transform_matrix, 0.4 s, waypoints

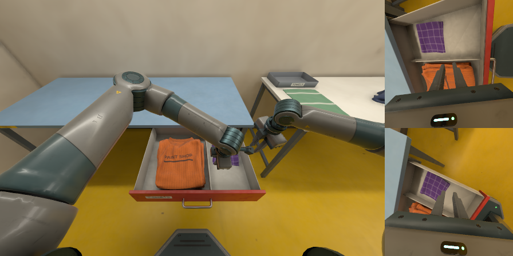R 516 -311 907, 18 1 -98, -95 -26 -17, 24. L 470 -119 869, 31 0 -95, -95 -2 -31, 24. Base. Head 0 45. Camera 137 -3 1425, 71 0 -71, 0 -100 0
right matrix: 0.261 -0.949 0.177 0.516 -0.965 -0.263 0.011 -0.311 0.036 -0.174 -0.984 0.907; gripper: 0.024
left matrix: 0.017 -0.949 0.314 0.470 -1.000 -0.018 -0.001 -0.119 0.006 -0.314 -0.949 0.869; gripper: 0.024
base: 0.000 0.000 0.000
head: -0.001 0.784

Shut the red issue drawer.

right matrix: 0.266 -0.948 0.174 0.516 -0.963 -0.269 0.003 -0.313 0.044 -0.168 -0.985 0.911
left matrix: 0.017 -0.950 0.312 0.467 -1.000 -0.017 0.003 -0.117 0.003 -0.312 -0.950 0.871
